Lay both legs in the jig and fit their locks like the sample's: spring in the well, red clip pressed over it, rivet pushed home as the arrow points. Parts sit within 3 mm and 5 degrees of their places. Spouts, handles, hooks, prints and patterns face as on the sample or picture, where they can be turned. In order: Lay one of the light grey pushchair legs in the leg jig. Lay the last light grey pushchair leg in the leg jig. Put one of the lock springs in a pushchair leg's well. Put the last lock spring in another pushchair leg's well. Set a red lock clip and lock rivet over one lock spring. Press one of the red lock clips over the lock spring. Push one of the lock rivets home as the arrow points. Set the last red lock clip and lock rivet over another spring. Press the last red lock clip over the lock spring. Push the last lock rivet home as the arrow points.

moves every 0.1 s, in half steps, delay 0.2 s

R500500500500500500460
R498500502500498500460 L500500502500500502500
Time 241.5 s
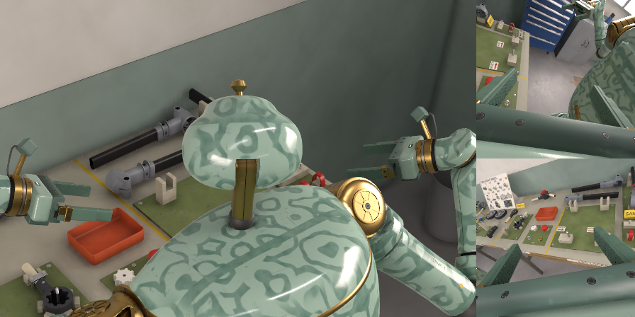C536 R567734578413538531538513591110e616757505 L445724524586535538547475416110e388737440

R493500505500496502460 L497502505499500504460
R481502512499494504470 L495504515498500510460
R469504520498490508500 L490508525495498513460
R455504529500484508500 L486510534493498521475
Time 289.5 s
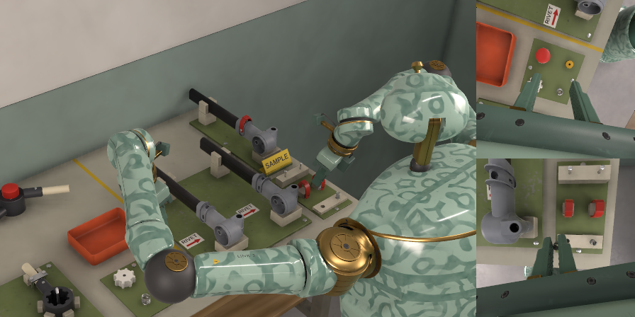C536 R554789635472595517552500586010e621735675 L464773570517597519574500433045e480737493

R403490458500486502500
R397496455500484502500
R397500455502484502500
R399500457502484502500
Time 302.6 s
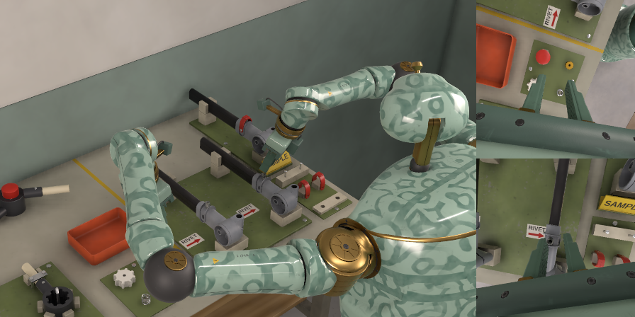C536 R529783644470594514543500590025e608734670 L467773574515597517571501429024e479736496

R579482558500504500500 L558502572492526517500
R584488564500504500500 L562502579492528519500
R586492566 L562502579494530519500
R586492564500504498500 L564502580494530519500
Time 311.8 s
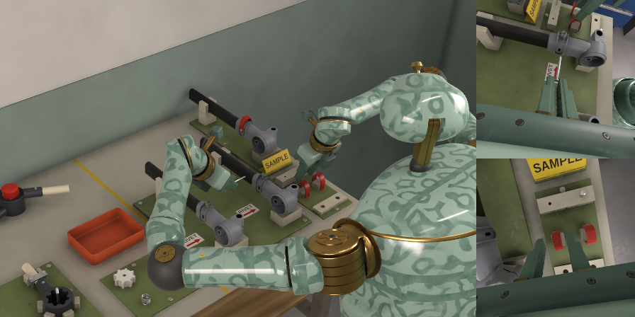C536 R550800651478594524573499569033e624742677 L505787623551572548568500427006e477762526

R502516498500500502500
R502520498
R502520498
R500514500
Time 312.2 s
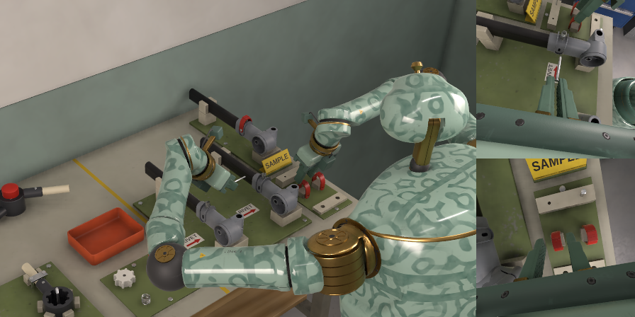C536 R550803651477594524573500569033e624744677 L505787623551572547568500427006e477762526

R500506500
hold
hold
R500498498500500500468
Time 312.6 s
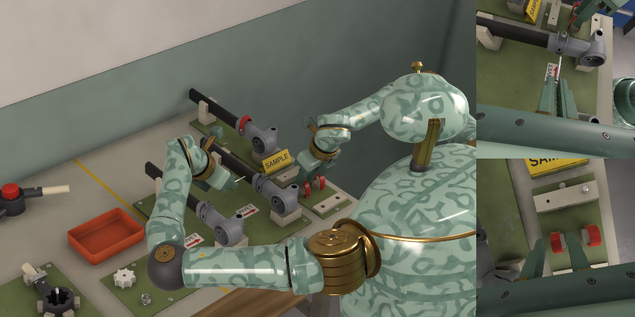C536 R550805651477594524573500569033e624746677 L505787623551572547568500427006e477762526

hold
hold
R502500500
hold
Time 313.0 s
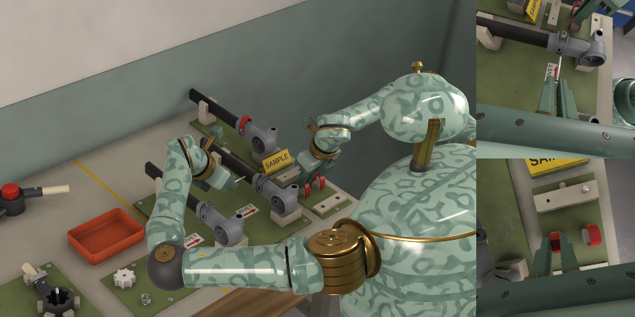C536 R550805651477594524573500569015e624745677 L505787623551572547568500427006e477762526

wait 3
R500494498
R500486498
R500474498500498500500
R498466500500496500500
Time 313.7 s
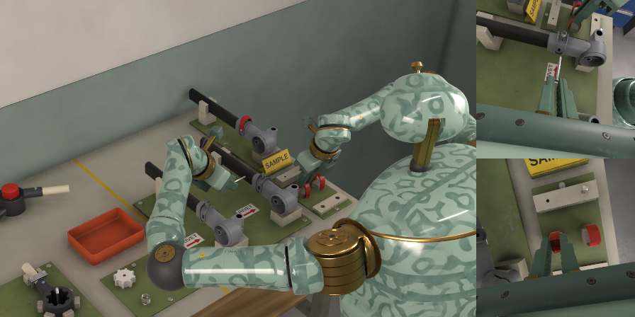C536 R550805651477594524573500569015e624745677 L505787623551572547568500427006e477762526

R497460497500490500500
R495458497500482500500
R493460494502474500500
R493464494500468500500
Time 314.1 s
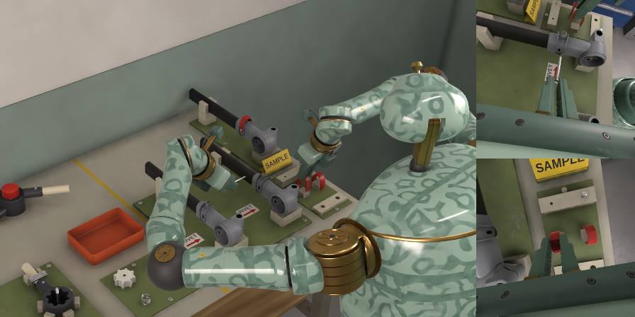C536 R549797651475594522567500574015e625741677 L505787623551572547568500427006e477762526

R491464494500462500500
R489462494500460500500
R490464492500462500500
R490466492500464500500
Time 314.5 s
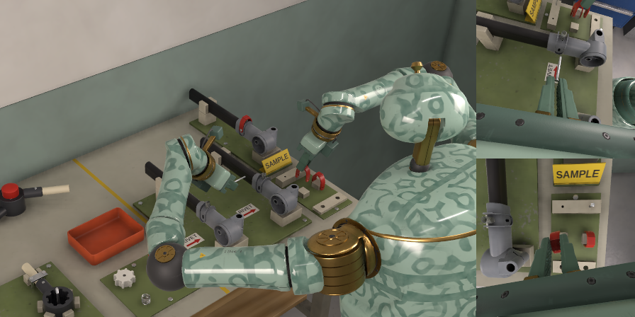C536 R548790650471594516549500587015e627737677 L505787623551572547568500427006e477762526

R489466494500464500500
R491466494500462500500
R492466492500462500500
R490468492500462502500
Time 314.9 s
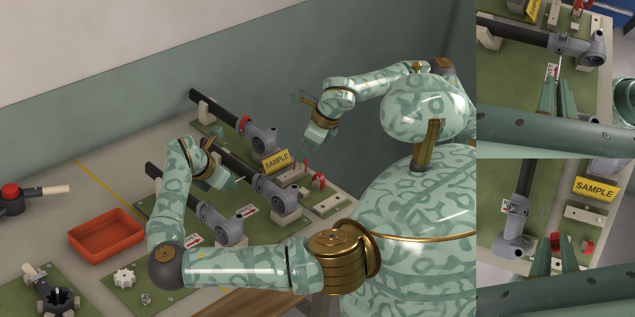C536 R545783648468594508524500597015e628734677 L505787623551572547568500427006e477762526

R486474491498462500500
R482480490498464500500
R474488486500464500500
R471494483502464502500
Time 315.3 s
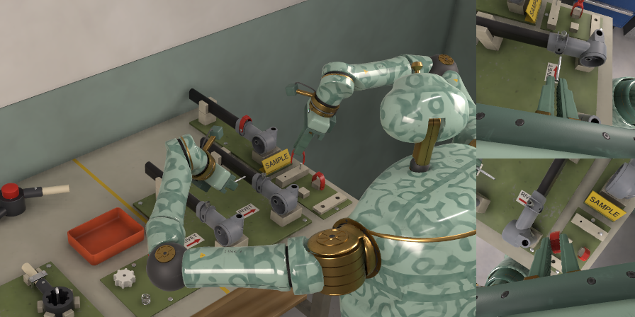C536 R542777647467594498496501600015e627733676 L505787623551572547568500427006e477762526

R471498483500462502500
R470498485500462500500
R469498485500462500500
R467500482500462500500
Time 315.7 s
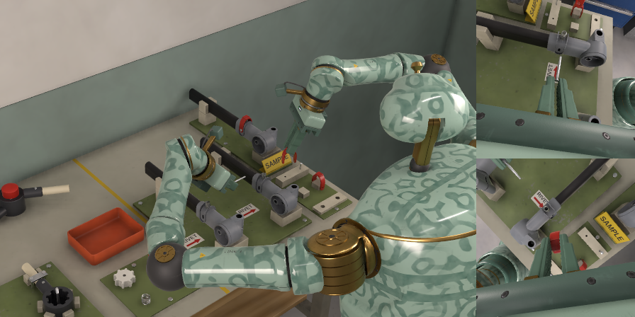C536 R536776643468594488469501595015e621733675 L505787623551572547568500427006e477762526

R465504480500462500500
R463508482500464500500
R465514484500470502500
R470522485500476502500
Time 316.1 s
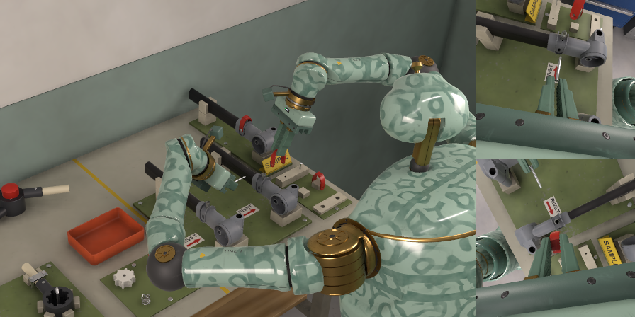C536 R528777639474594479441502581015e612733671 L505787623551572547568500427006e477762526

R480526489500486502500
R489526494500492500500
R497520497
R500512500
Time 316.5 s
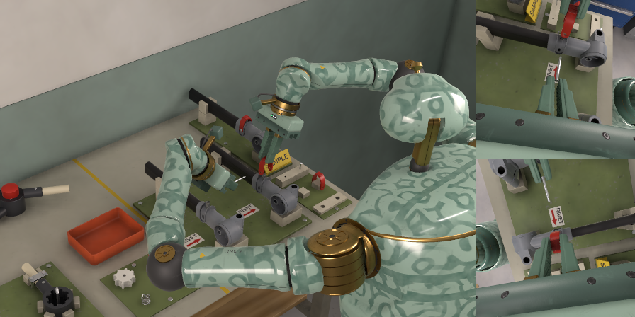C536 R523782637476594475431502573015e607736670 L505787623551572547568500427006e477762526

hold
R502502498
hold
hold
